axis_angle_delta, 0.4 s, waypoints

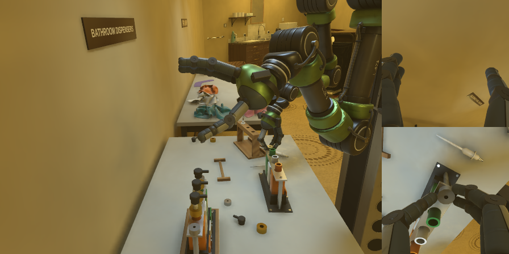R 264 -56 149, 0 0 -100, -84 -54 0, 23, tips 0 -21 143, 12 18 145, -12 19 145. L 511 495 521, 96 28 -8, -25 64 -73, 126, tips 0 75 145, 12 -74 147, -12 -74 147. Base. Camera 467 962 653, 11 -92 -37, -99 -9 -7

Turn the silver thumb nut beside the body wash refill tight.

right position: 0.1 0.0 0.0; rotation: -0.05 0.27 0.96 0.4; gripper: 2.5; thumb: 0.0 0.1 0.2; index: 0.0 0.3 0.1; middle: 0.0 0.3 0.1
left position: 0.1 0.0 0.0; rotation: 0.72 0.70 0.00 0.2
base: 0.0 0.0 0.0
